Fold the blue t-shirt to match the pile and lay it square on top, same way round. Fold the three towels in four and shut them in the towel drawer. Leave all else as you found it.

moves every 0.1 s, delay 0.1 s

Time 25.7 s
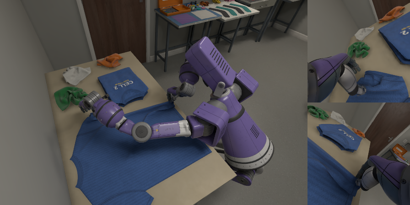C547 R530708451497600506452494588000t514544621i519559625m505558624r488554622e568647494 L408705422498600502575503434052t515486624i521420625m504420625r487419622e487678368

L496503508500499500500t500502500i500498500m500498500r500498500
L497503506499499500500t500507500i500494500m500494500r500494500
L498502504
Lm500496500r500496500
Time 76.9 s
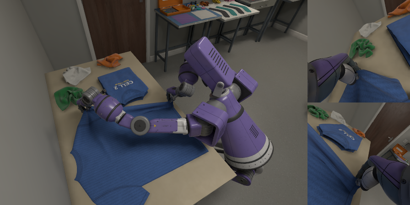C547 R530708451498600506452494588000t514545621i519559625m505558624r488554622e568647494 L404704425500600499583499445000t511443617i523444625m504437629r487449622e486677379

L502477500
L502476500
L502475500
L504496499500500501500
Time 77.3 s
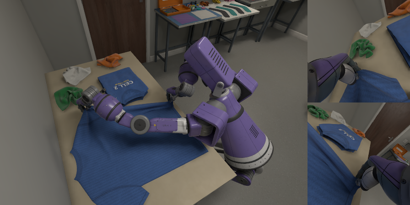C547 R530709451498600506452494588000t514545621i519559625m505558624r488554622e568647494 L404703425501600499583498445000t511443617i523444625m504437630r487450622e486677379

hold
hold
hold
L501491500
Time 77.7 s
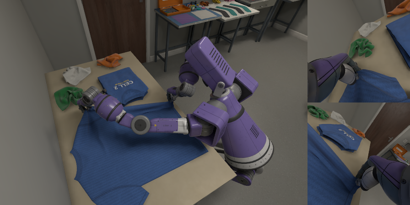C547 R530708451497600506452494588000t514545621i519559625m505558624r488554622e568647494 L404705425501600498583498444000t511443617i523444625m504437629r487450622e486678379

hold
hold
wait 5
L502496498
L503501497
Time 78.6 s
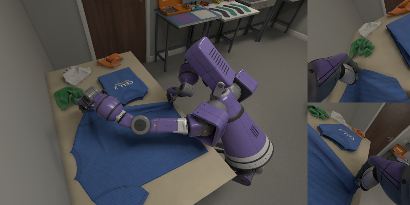C547 R530709451497600506452494588000t514545621i519559625m505558624r488554622e568647494 L404705425501600498583498444000t511443617i523444625m504437629r487450622e486678379

L504505496
L504509495
L503511496
L502512495
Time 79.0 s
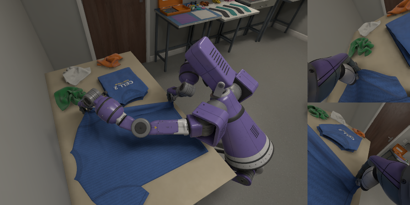C547 R530708451497600506452494588000t514545621i519559625m505558624r488554622e568647494 L405708424500600499583499444000t511443617i523444625m504437629r487450622e486681376

L504513494
L505513491
L505513490
L505512490
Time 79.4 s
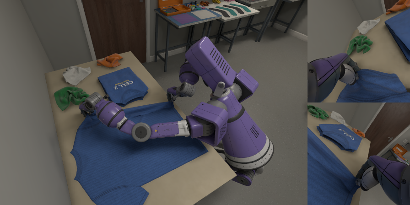C547 R530708451497600506452494588000t514545621i519559625m505558624r488554622e568647494 L406712422500600499583499444000t511443617i523444625m504437629r487450622e487684372

L506511490
L505510491
L503507494
hold
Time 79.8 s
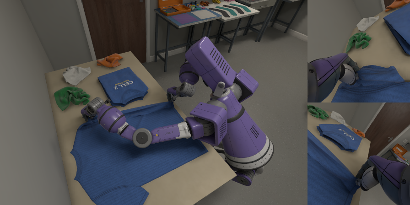C547 R530708451497600506452494588000t514545621i519559625m505558624r488554622e568647495 L408717418500600499583499445000t511443617i523444625m504437629r487450622e488687366

hold
hold
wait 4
L501500499
L502500497
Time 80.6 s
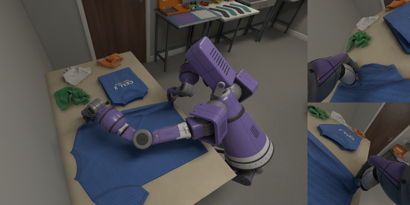C547 R530708451497600506452494588000t514545621i519559625m505558624r488554622e568647494 L409718417500600499583499444000t511443617i523444625m504437629r487450622e488688365

L502500495
L502499495
L503499495
L503500495
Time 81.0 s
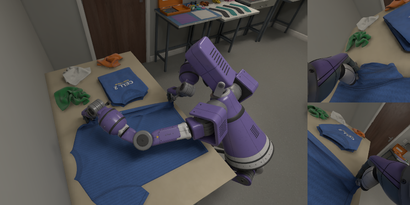C547 R530708451497600506452494588000t514545621i519559625m505558624r488554622e568647494 L409718416500600499583499444000t511443617i523444625m504437629r487450622e489688363

L503500494
L503500494
L503499494
L503499494
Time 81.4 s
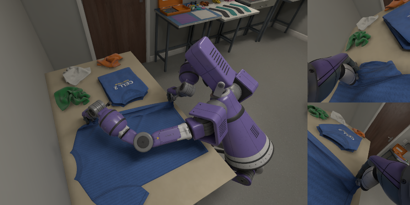C547 R530708451497600506452494588000t514545621i519559625m505558624r488554622e568647494 L410718415500600499583499444000t511443617i523444625m504437629r487450622e489688361

L503499493
L503499492
L503499492
L503499492
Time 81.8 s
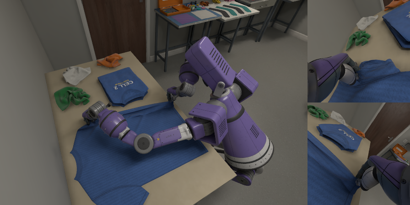C547 R530708451497600506452494588000t514545621i519559625m505558624r488554622e568647494 L411718413500600499583499444000t511443617i523444625m505437629r487450622e490689359

L503498492
L504498491
L504498491
L504498490
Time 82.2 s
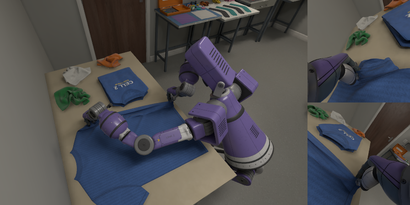C547 R530708451497600506452494588000t514545621i519559625m505558624r488554622e568647495 L412718412500600499583499444000t511443617i523444625m505437629r487450622e491689357

L504497489
L504497489
L504498489
L504498489
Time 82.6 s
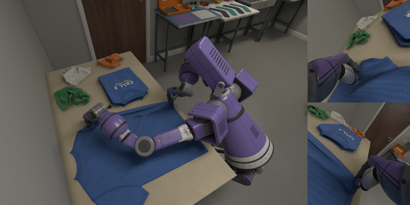C547 R530708451497600506452494588000t514545621i519559625m505558624r488554622e568647494 L413718411500600499583499444000t511443617i523444625m505437629r487450622e491689355

L504497488
L504497489
L504498489
L504498489
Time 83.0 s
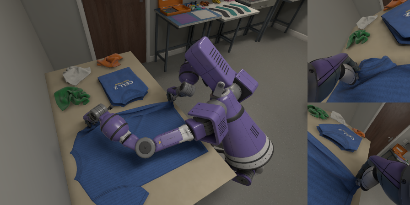C547 R530708451497600506452494588000t514544621i519559625m505558624r488554622e568647494 L414718409500600499583499444000t511443617i523444625m505437629r487450622e492689353

L504497488
L504497489
L504497489
L504497489
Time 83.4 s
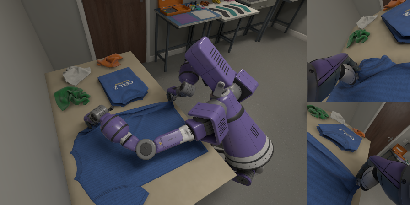C547 R530708451497600506452494588000t514544621i519559625m505558624r488554622e568647494 L415718407500600499583499444000t511443617i523444625m505437629r487450622e493689351

L504497488
L504498488
L504498489
L504497489
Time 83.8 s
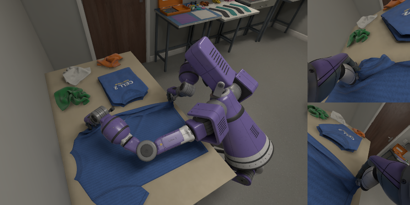C547 R530708451497600506452494588000t514544621i519559625m505558624r488554622e568647494 L416718405500600499583499444000t511443617i523444625m505437629r487450622e494688349

L504497489
L504497488
L504498489
L504498489
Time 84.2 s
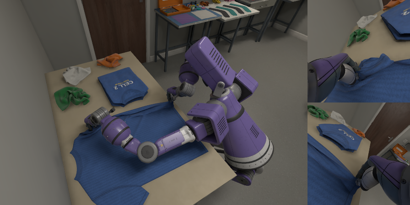C547 R530708451497600506452494588000t514544621i519559625m505558624r488554622e568647494 L417718403500600499583499444000t511443617i523444625m505437629r487450622e494688347

L504497489
L504497488
L504497488
L504498489
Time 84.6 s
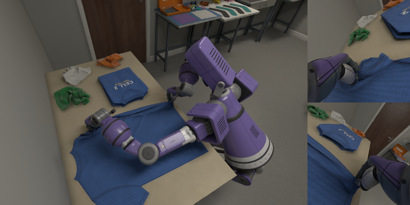C547 R530708451497600506452494588000t514544621i519559625m505558624r488554622e568647494 L418718402500600499583499444000t511443617i523444625m505436629r487450622e495688345

L504497489
L504497489
L503497490
hold
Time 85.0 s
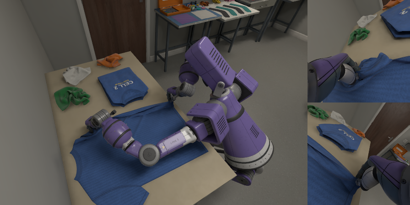C547 R530708451497600506452494588000t514544621i519559625m505558624r488554622e568647494 L419718400500600499583499444000t511443617i523444625m505436629r487450622e496687343

hold
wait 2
L499495499e498496502
L496493505
L494491510
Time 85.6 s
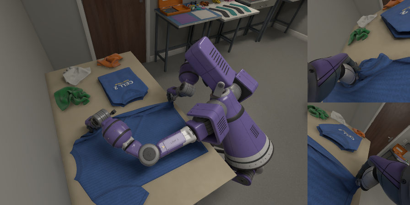C547 R530708451497600506452494588000t514544621i519559625m505558624r488554622e568647494 L418718401500600499583499444000t511443617i523444625m505437629r487450622e496687343

L494492512
L493492514
L493492515
L493493516
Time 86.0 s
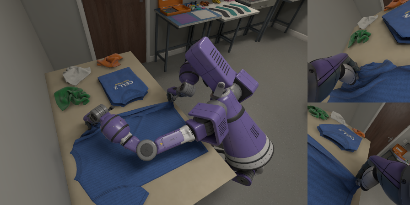C547 R530708450497600506452494588000t514544621i519559625m505558624r488554622e568647494 L416715405501600499583499445000t511443617i523444625m505437629r487450622e493687349

L493493516
L493493516
L493494515
L496496510
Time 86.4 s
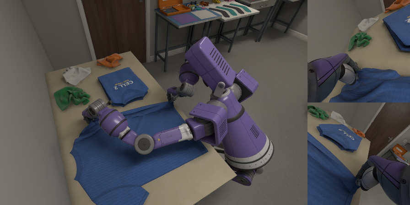C547 R530708451497600506452494588000t514544621i519559625m505558624r488554622e568647494 L413712412501600499583499445000t511443617i523444625m505437629r487450622e490686357

hold
L500500500
hold
hold
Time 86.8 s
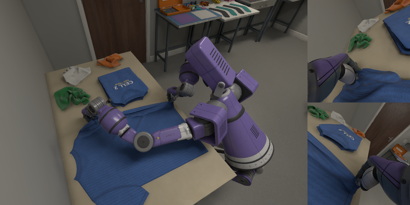C547 R530708451497600506452494588000t514544621i519559625m505558624r488554622e568647494 L412711414500600499583499445000t511443617i523444625m505437629r487450622e489686360

L500497500
L500494500
L500492500
L500492500
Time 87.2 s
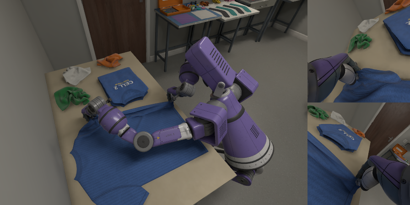C547 R530708451497600506452494588000t514544621i519559625m505558624r488554622e568647494 L412710414500600499583499445000t511443617i523444625m505437629r487450622e489686361

L500491500
L500491500
L500491500
L500490500
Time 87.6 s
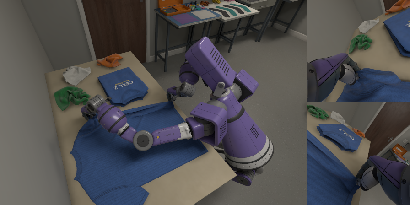C547 R530708451497600506452494588000t514544621i519559625m505558624r488554622e568647494 L412708414501600498583499445000t511443617i523444625m505437629r487450622e489685361

L501489500
L501488500
L501487500
L501486500
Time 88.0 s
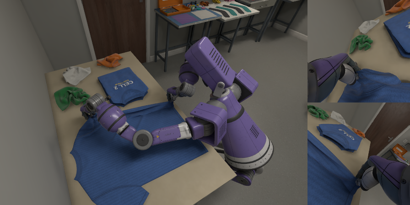C547 R530708451497600506452494588000t514544621i519559625m505558624r488554622e568647494 L412706414501600498583498445000t511443617i523444625m504437629r487450622e489684362

L501484500501500501500
L501483501
L502481501
L502479500
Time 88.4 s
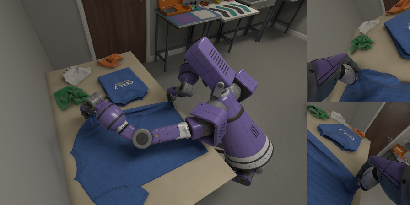C547 R530709451498600506452494588000t514544621i519559625m505558624r488554622e568647494 L411704414502600498583497445000t511443617i523444625m504437629r487450622e488683363

L502478499
L502476500
L503474500
L503472500
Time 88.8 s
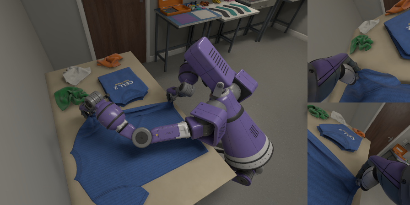C547 R530709451498600506452494588000t514544621i519559625m505558624r488554622e568647494 L411703414503600497583495445000t511443617i523444625m504437630r487450622e488682364

L503470500
L503468501
L503467501i496522490
L503470500
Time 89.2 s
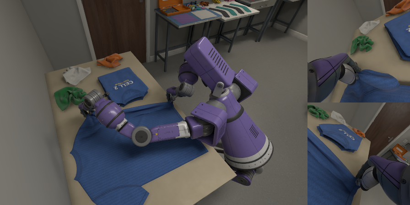C547 R530708451498600506452494588000t514544621i519559625m505558624r488554622e568647494 L411700414503600497583495445000t510443617i523444625m504436630r487450622e488680365

L503475500
L502475500t509481488m501522489
L503474500
L503477500
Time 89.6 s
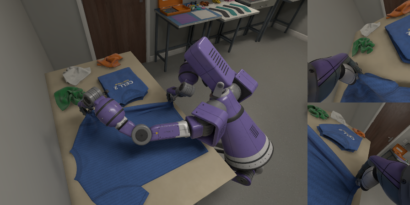C547 R530709451498600506452494588000t514544621i519559625m505558624r488554622e568647494 L411696414503600498583496445000t511443617i524447625m504436630r487450622e487678366

hold
Lr501501500
hold
hold
hold
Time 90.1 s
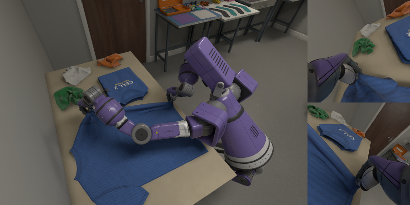C547 R530709451498600506452494588000t514544621i519559625m505558624r488554622e568647494 L411694414503600498583497445000t511443617i525447625m504435630r488450622e487678367

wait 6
L502489500
L502495500
L501499500
L500503500
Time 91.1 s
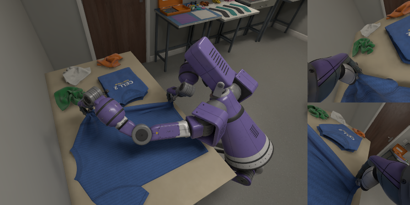C547 R530708451497600506452494588000t514544621i519559625m505558624r488554622e568647494 L411696414502600498583498445000t511443617i524447625m504436630r488450622e487678366

L500507500
L500509500
L500507500
L501503500
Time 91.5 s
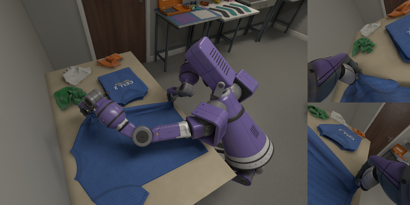C547 R530708451497600506452494588000t514544621i519559625m505558624r488554622e568647494 L411699414500600499583499445000t511443617i524447625m504436630r488450622e488681365

hold
hold
hold
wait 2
R501499498e500496497 L499500500
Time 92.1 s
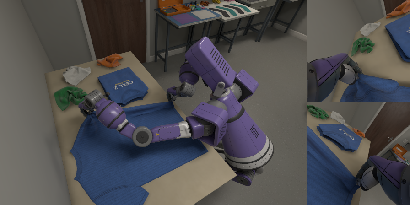C547 R530708451497600506452494588000t514544621i519559625m505558624r488554622e568647494 L411700414501600499583499445000t511443617i524447625m504436630r488450622e488681365

R503499495e500492494 L498501500
R505500493e499493493 L496503500
R506501491 L495505499e500498501
R507501488 L493508499
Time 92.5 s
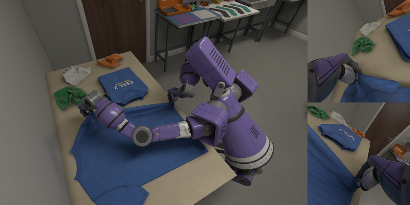C547 R532708449497600506453494588000t514544621i519559625m505558624r488554622e568645493 L410701414501600499583499444000t511443617i524447625m505436630r488450622e488681366

R509502486 L492511499
R509505486 L491514500
R507506489 L491515500500499501500
R506508491501500500500 L491515501501497502500
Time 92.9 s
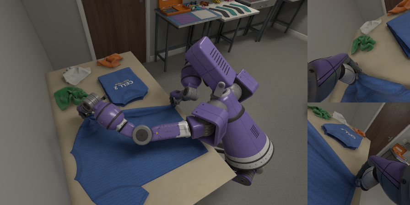C547 R535710443497600506452494588000t514545621i519559625m505558624r488554622e566645489 L407705414501600499583499445000t511443617i524447625m505436630r488450622e487681367

R506511493 L492516501502496502500
R505512495501500501500 L493513501502496502500
R503512497 L494511500501497502500
R502509498 L495508500501498501500
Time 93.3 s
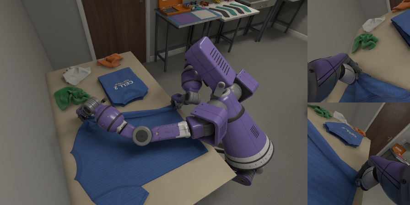C547 R537714440496600507452492588000t514545621i519559625m505558624r488554622e563647485 L403712415498600501586502449000t510443617i524448624m505436630r488450622e487684368

R502507499 L497506500
R502504500501500500500 L498503500500499500500
hold
hold
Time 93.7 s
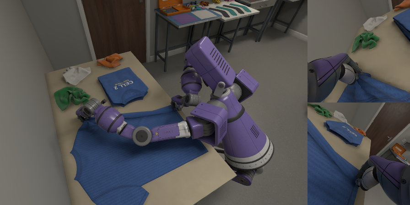C547 R537717440496600508453491588000t514545621i519559625m505558624r488554622e562648484 L402714415497600501587503450000t510443617i524448624m505436630r488451622e488685368

hold
Lt508484491i495517492m500521490
Lt506497499i496509496m500516492r500497500
Rt504523488i501482493m500493497 Lt505515506i497498500m500509495r500492500
Rt504519491i501485494m500494498 Lt506521507i498493502m501506496
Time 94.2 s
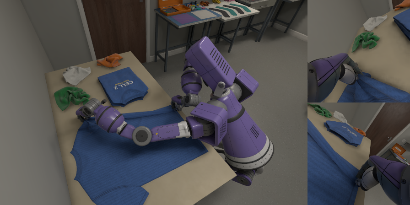C547 R537717440496600508453491588000t515545621i519559625m505558624r488554622e562648484 L402714415497600501587503450000t509443617i523449624m503436629r488449622e488685368

Rt503516493i501486495m500495498 Lt508524508i498492502m502507495r500493499
Rt502513495i500488496m500496499 Lt510522507i498492502m502507496
R500500500t502511496i499489497 Lt506516502i498492500m501500497r500496500
Rt500503499i499494498m500499500r500503500 Lt503509500i499492500
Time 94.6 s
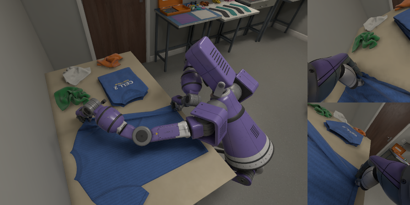C547 R537717440496600508452491588000t516544622i522559625m505558625r488554622e562648484 L402714415497600501587503450010t517468625i520443625m504443625r488441621e488685368

Rt500493501i500500499m500501500r500506500 Lt498499499i500492501m500498499
Rt500490502i500502500m499502501r500506500 Lt497494499i500493501
Rt499490502m499502501 Lt498488497i501500500r500504500
Rt499495501 L500500501t500480494i500509497m500503499
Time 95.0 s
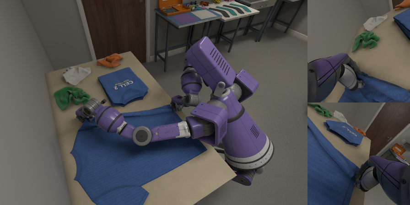C547 R537717440496600508452491588008t515536624i521559625m504559625r488560622e561648484 L402714415497600501587503450016t516470625i520437625m504439624r488439622e488685368

L500500501t502474490i500514495m500506498
Lt502479490i499513495m500505498
R500499499t500497500i500503500m500503499r500503500 Lt502486494i499510497r500499500
Lt501498499i499504499m500498501r500497500
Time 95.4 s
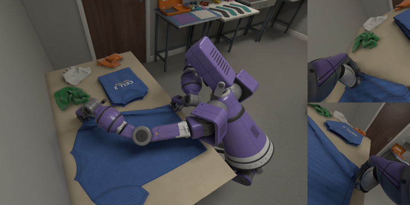C547 R537717440496600508452491588012t515533624i521560625m504560626r488561622e562648484 L402714415497600501587503450000t516455620i521442624m504443623r488443622e488685369

Lt500510503i500497501m500494502r500494500
Lt500515503i500494501m500493502r500494500
Lt500515503i500494501m500494502
Lt499508502i500496501m500496502
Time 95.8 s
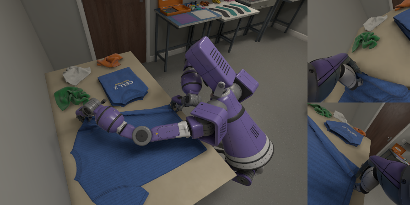C547 R537716440496600508453491588018t515530624i521563625m504563625r488564622e561648483 L402714415497600501587503450009t516463623i521439625m504439624r488437622e488685369

Rt500497500i500503500m500503500r500503500 Lt500505501i500494501m500494502r500496500
L500499500i500494500m501494501
Lm501495500
hold
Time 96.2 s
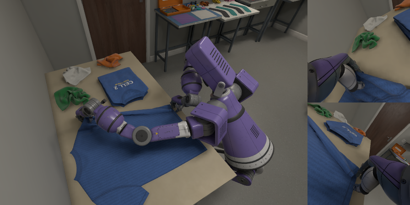C547 R537716440496600508453491588023t514528624i521566625m504566625r488566622e561648483 L402714415498600501587503450026t515473625i521432626m504431626r488433622e488685369

Rt501497500i500503500m500503500r500503500 Lt500504500i500496500m500496499r500497500
Li500496500
hold
R500499500t500499500 Lt500501500
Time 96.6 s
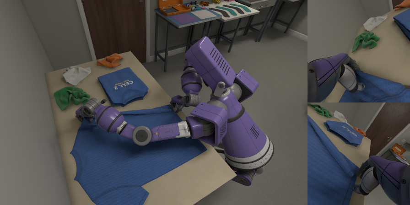C547 R537716440496600508452491588028t515525624i521569625m504568625r488569622e561648483 L402713415498600501587503450033t515476625i521428625m504428625r488430622e488685369

Rt500496500i500503500m500504500r500504500 L500499500t500503500i500495500m500496500r500497500
R499498500 L500497500
R499492500t500495500i500505500m501505500r500505500 L503489500t500505500i499493500m500494500r500495500
R498483500 L508476500t500504500
